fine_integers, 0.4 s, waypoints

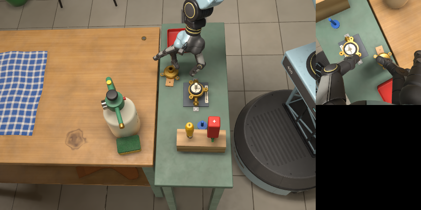R 544 -238 122, 29 24 -93, 65 -76 1, 47, tips 0 -38 175, 30 123 158, 0 32 177, -30 119 162. Camera 786 477 1315, -6 -44 -89, -95 31 -9
54358,-23794,12182,-27777,-10390,-5502,4689,0,-3801,17537,3034,12315,15799,0,3218,17712,-3034,11890,16207

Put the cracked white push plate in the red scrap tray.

50405,-17718,13123,-27541,-7469,-8721,5023,0,-3841,17571,3034,12532,15674,0,3524,17816,-3034,12543,15683
